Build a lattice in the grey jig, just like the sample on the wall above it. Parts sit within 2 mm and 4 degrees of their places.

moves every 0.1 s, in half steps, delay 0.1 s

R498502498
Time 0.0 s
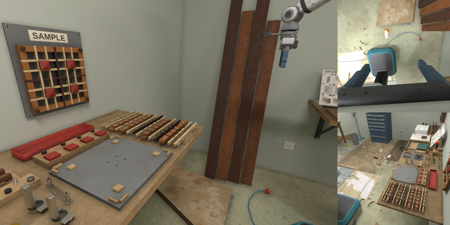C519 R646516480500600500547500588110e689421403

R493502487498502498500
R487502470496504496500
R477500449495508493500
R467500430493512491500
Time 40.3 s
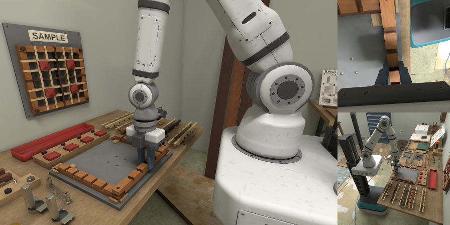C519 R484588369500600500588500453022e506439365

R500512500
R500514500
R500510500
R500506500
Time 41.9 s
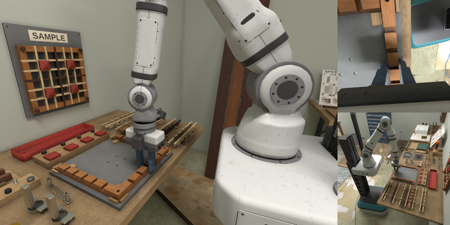C519 R484586369501600501588500453031e509436364

R482454552
R473476584
R465494603
R463500607
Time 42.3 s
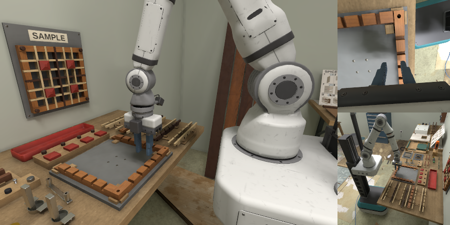C519 R480579381501600500588500453031e514434371

R465500605
R465500605
R465500605
R463500605
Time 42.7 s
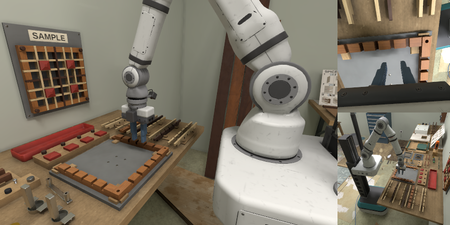C519 R473579402501600500588499453031e512439382

R465498605
R465498605
R465500605
R463500605
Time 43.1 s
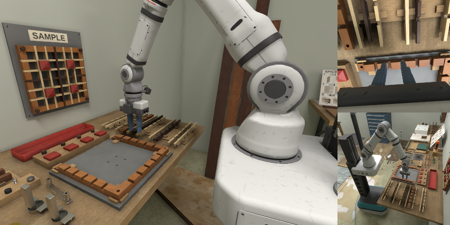C519 R466579423501600500588499453031e510445393

R463500605
R465498603
R468500593
R473502582
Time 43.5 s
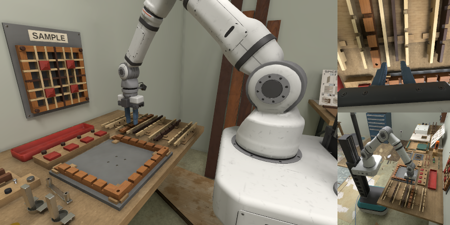C519 R459579443501600500588499453031e507453403

R480510560
R486516541
R492514517
R497506506
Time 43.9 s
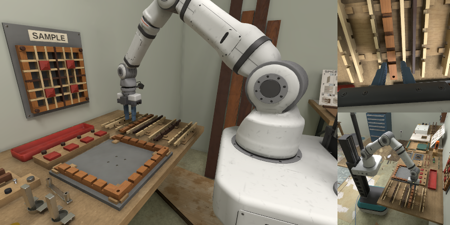C519 R455581455501600500588499453031e505459408

hold
hold
R510506517
R520516536
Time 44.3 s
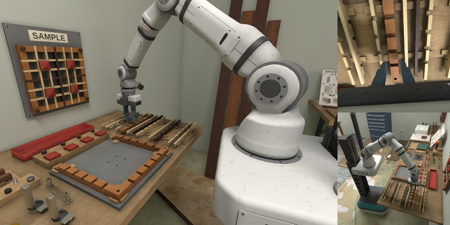C519 R455581455501600501588500453031e505460409

R530526556
R532530562498500502500
R529534553
R520532538
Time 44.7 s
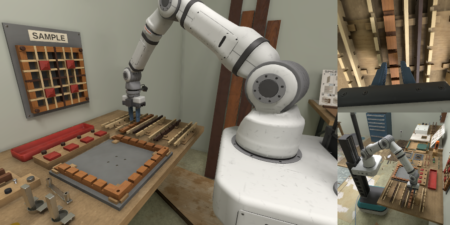C519 R460586466500600500588500453031e508465416

R510526519
R505518509
hold
hold
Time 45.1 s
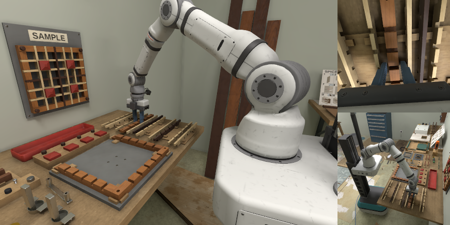C519 R463592469500600499588500453031e507469419

R500500498
R500500498500498500470
hold
R500500500500500500500
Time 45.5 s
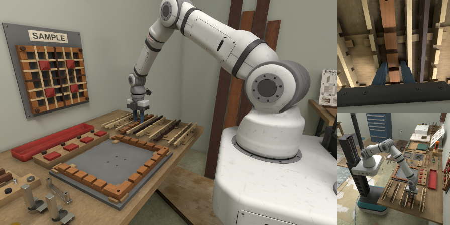C519 R463592469500600500589500454030e507469419

hold
hold
hold
R500494500
R500482500
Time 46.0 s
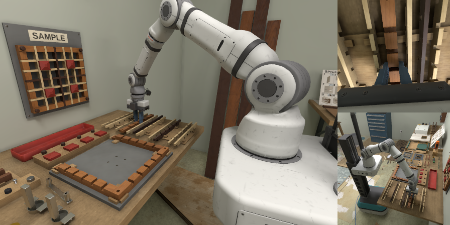C519 R463591469500600500588500453022e507469419

R500462500
R500442498
R490438479
R476446445
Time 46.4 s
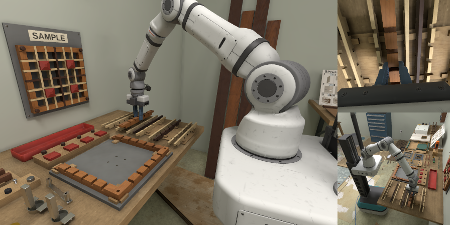C519 R462582468500600500588500453022e509463415

R461466413
R453484396
R449496390
R448500388500500500500
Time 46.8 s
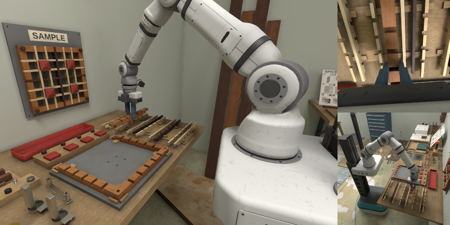C519 R453578449500600500588500453022e506456404

R450500388
R449498390
R449498390
R449500390
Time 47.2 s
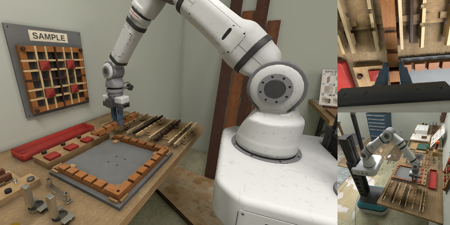C519 R443578427500600501588500453022e500453393

R449500390
R449500390
R454506399
R463518416
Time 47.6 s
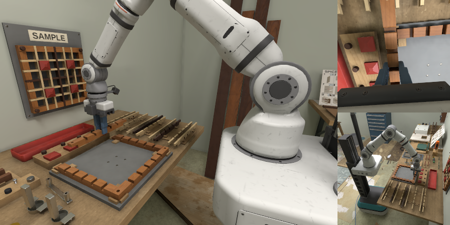C519 R433578406500600501588500453022e494453381

R474530443
R485534470
R493526487
hold
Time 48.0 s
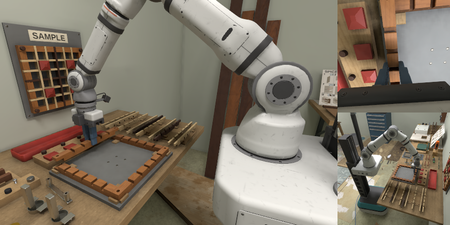C519 R429584398500600500588500453022e490457378

R502502500
hold
hold
R500500500
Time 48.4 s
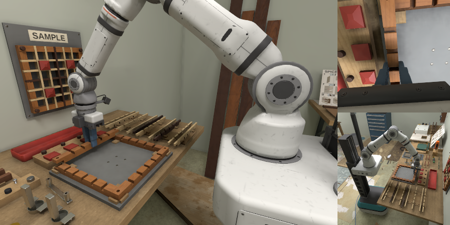C519 R430585398500600500588500453022e490457378

R500504500
R502508502
R502510502
R502512502
R500512500
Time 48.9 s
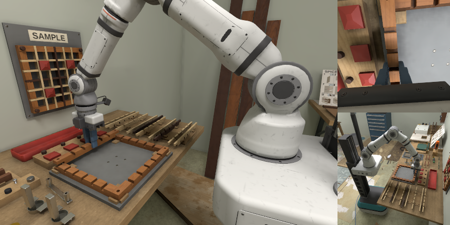C519 R430586398500600500588500453022e489458378

R500512500
R500512500
R502512500
R502514500
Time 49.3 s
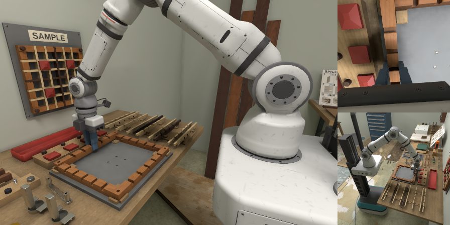C519 R430589398500600501589500453022e488460379

R500512500
hold
R500506500
hold
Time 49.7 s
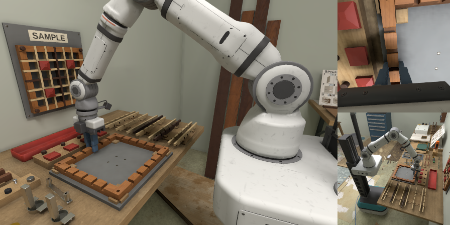C519 R430590398500600500588500453022e488461379

hold
R500500500500500500500
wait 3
R500500500500500500510
R500500500500500500509
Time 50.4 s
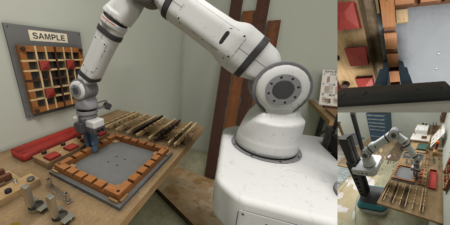C519 R430590398500600500588500453022e488461379

hold
hold
R500498500
R500490500
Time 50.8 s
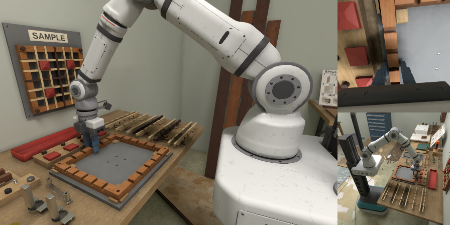C519 R430590398500600500588500453031e488461379

R500478500500500498500
R498460500
R492446501
R463452506
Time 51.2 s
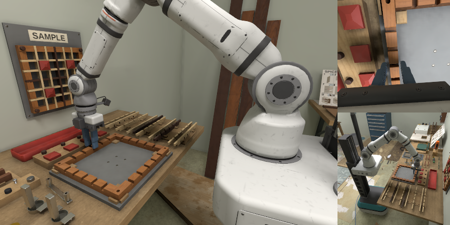C519 R429583398501600500588499453031e490457378

R432466513
R410488517
R405496520
R414500519
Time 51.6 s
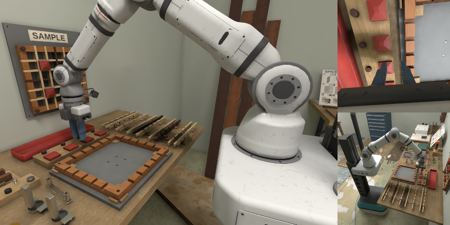C519 R413579401501600500588499453031e484465379

R424500516
R440502512
R455500509502500502500
R473500505
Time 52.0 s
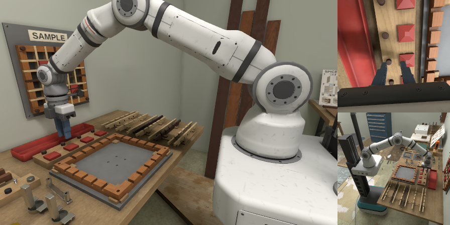C519 R401579404501600500588499453031e478476380

hold
hold
hold
R500514500
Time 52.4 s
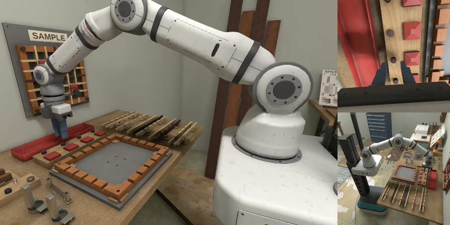C519 R399579404500600500588500453031e478477380

R500530500
R500540500
R500534500
R500524500
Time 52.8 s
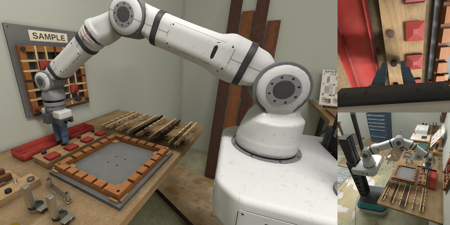C519 R399586404501600500588500453031e476480380

R502516500
hold
hold
hold
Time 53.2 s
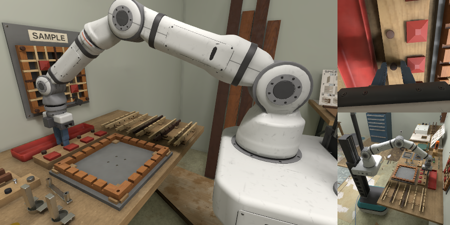C519 R399588404500600500588500453031e476482380

R500500500500498500470
hold
hold
hold
hold
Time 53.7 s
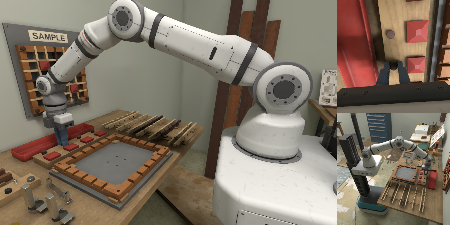C519 R399588404500600500589500454015e476482380

hold
R500492500
R500484500
R500468498
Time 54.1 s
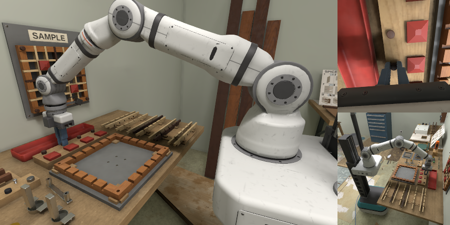C519 R399587404500600500589500454014e476481380

R502452498
R508444483
R521448458
R533466431
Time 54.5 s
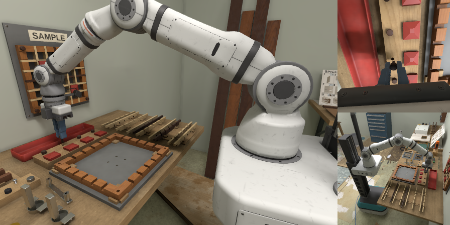C519 R401577401500600500589500454014e479473378

R541482414
R544496406
R544500404
R542504412
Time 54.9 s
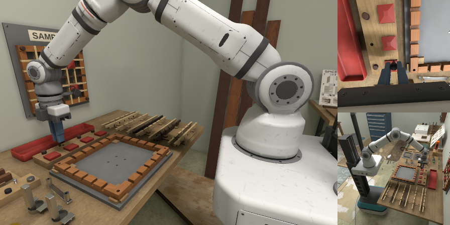C519 R409575383500600501589500454014e484462368

R536508425
R526516446
R516522467
R508520485
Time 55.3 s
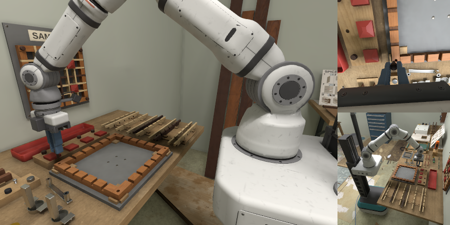C519 R415578371500600501589500454014e485459363

hold
hold
R500500500
hold
hold
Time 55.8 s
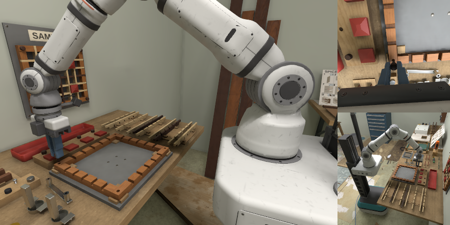C519 R415579370500600501589500454014e485459362

hold
R502502502500502500500
R502506502
R502508502
R500508500
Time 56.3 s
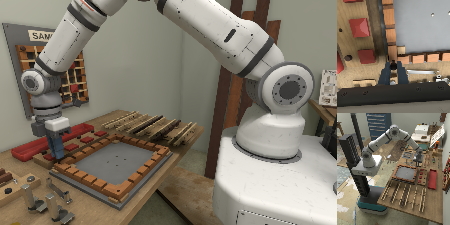C519 R415580371500600500588500453014e485460363

R500508500
R500508500
R500506500
hold
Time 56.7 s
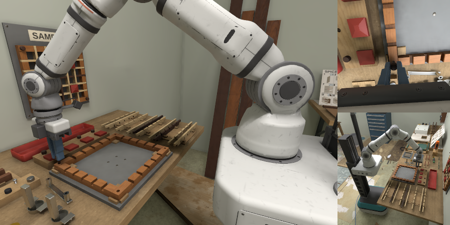C519 R415582371500600501588500453014e484461363

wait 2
R500506500
R500510500
R500514500
R500516500
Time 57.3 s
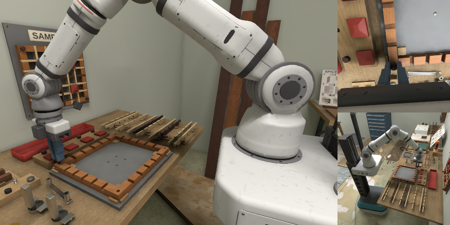C519 R415583371500600500588500453014e484461363

R502516500
R502516500
R502518500
R502518500
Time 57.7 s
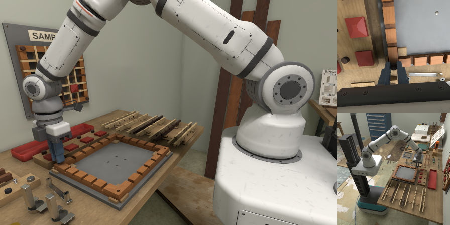C519 R415584371500600501588500453014e483462363

R502518500
R502520500
R502524500
R502520500
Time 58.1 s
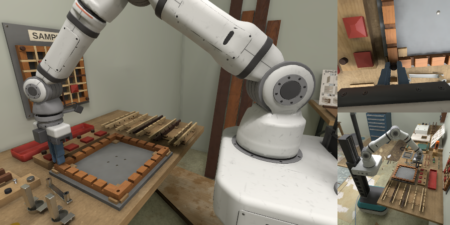C519 R415586371500600501588500453014e482463363

R502514500
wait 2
R502510500
R502508500498500498510
R502506500498500498509
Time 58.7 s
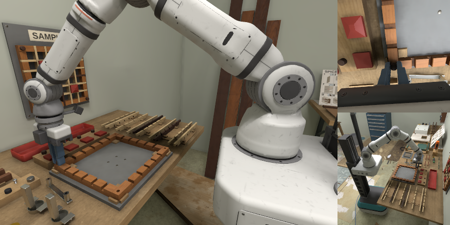C519 R415586371500600500588500453014e482463363

hold
hold
R500502500
R500490500500500500500
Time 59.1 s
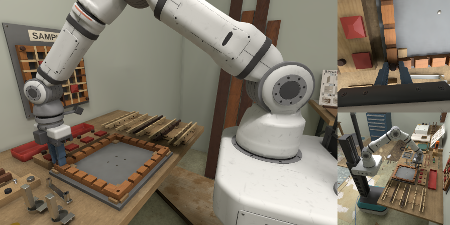C519 R415586371501600500588499453023e482463363

R496474504
R480460514
R463460528500500500507
R439478546500500500500
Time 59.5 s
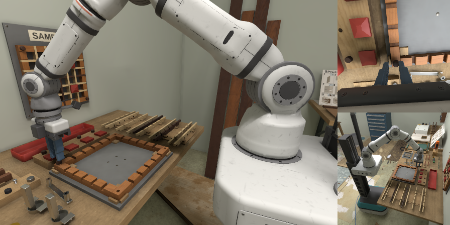C519 R412580373501600500588499453023e483462364

R421494558
R419500560
R428500553
R443500540
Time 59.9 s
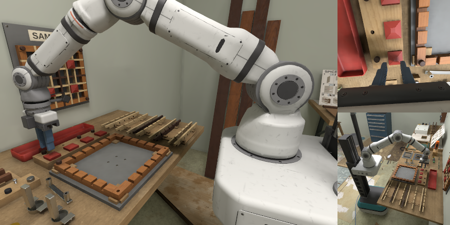C519 R397579384501600500588499453030e476475370

R459502530
R478500518
hold
R500498500
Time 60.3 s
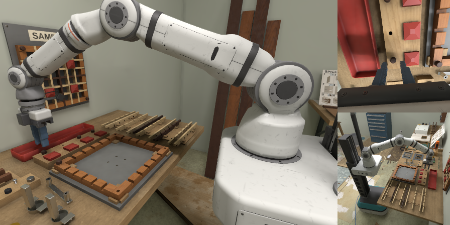C519 R391579389501600500588499453030e474482372

hold
hold
R500516500
R498530500
R498540500502500500500
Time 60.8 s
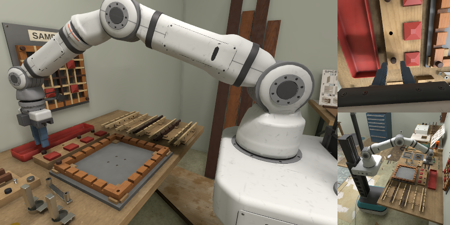C519 R391582389501600500588499453030e473483372

R498534500
R502526498
R500516500
hold
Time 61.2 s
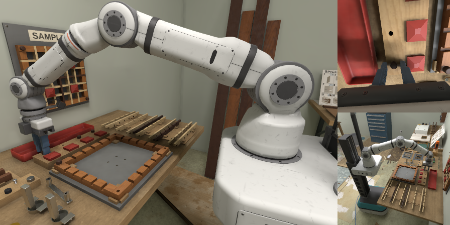C519 R391588389500600501588500453030e472486372

hold
hold
R502500500500500500470
hold
hold
R500498500
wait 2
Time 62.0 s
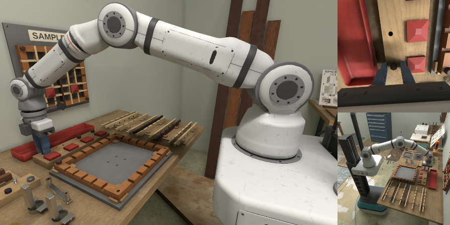C519 R391588389500600501588500453030e472487372

hold
hold
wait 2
R500494500
R500482500
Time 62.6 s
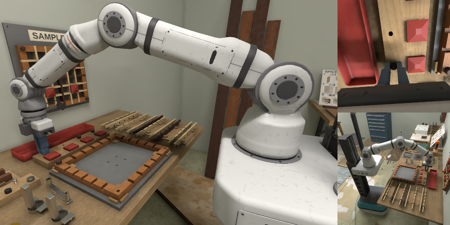C519 R391588389500600501588500453014e472486372

R502464500
R504444498
R521440488
R552452467
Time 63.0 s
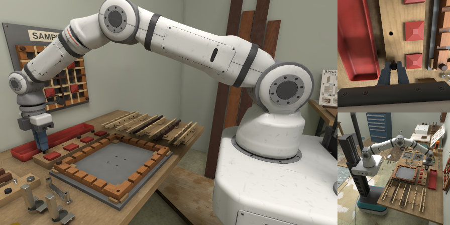C519 R391580389500600501588500453014e475479371

R582472450
R599486440
R603498439
R603500439
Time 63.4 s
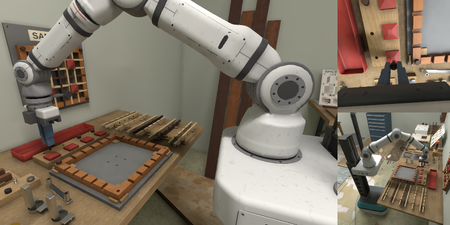C519 R407575379500600501588501453014e484461365

R603500439
R603500439
R605500439
R603500439498500500500
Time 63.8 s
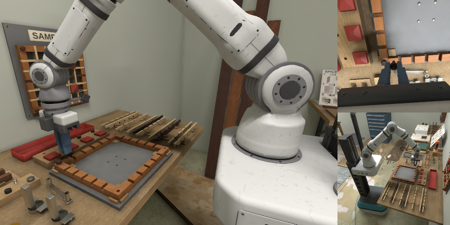C519 R428575366500600501588501453014e494448359

R603500439
R603500439
R603500437
R603500439
